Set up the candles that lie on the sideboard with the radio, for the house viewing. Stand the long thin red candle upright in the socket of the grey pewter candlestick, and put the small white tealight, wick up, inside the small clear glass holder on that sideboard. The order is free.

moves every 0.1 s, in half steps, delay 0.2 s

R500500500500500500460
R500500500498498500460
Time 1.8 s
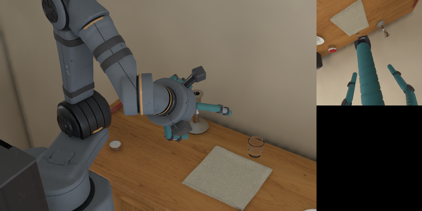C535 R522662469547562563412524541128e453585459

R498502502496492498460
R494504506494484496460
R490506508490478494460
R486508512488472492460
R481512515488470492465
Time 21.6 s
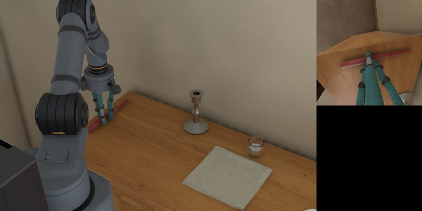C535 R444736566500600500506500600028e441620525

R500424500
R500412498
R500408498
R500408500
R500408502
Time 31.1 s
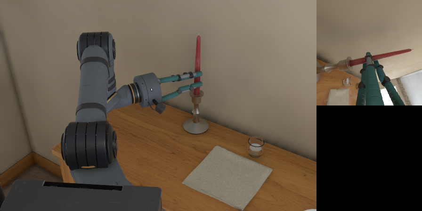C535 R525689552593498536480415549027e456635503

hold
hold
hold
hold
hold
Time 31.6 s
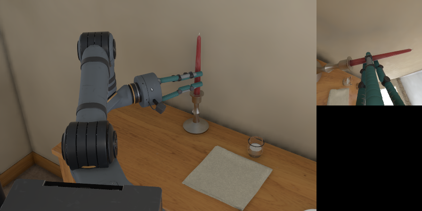C535 R525689552593499536480415549027e456635503

R500500500498500502520
hold
hold
hold
hold
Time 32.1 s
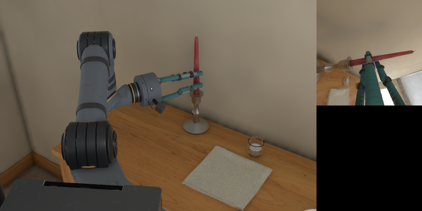C535 R525689552593500536481415550038e456635503

hold
R498500500500500500540
R494498498500500500540
R486494496500500500540
R472488489500500500540
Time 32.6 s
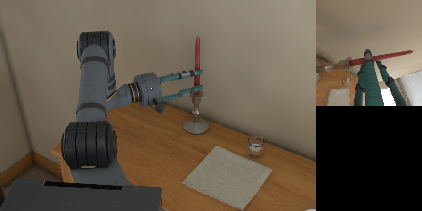C535 R525689552593500536481415550051e456635503

R457484482500500500540
R439478476500500500540
R429472474500500500540
R425472471500502500539
R433474474
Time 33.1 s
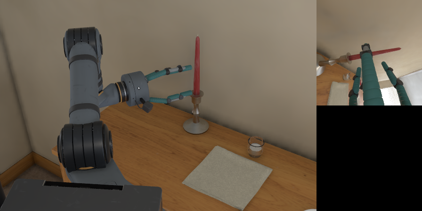C535 R513684548593500536481415550093e448631500

R453482480
R472488489
R488494496
hold
hold
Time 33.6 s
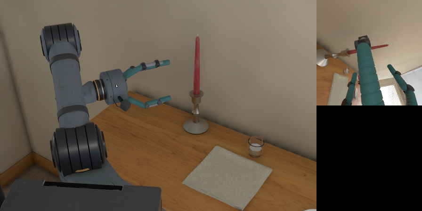C535 R500679543593500536481415550128e436625494

hold
hold
hold
hold
hold
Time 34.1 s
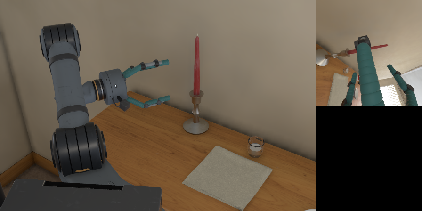C535 R499679543594500535481415550128e435625494

hold
hold
hold
hold
hold
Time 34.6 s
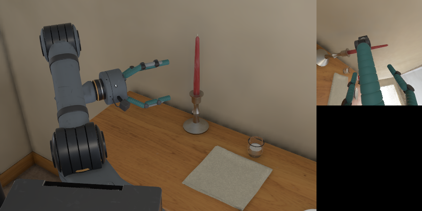C535 R499679543594500535481415550128e435625494

done
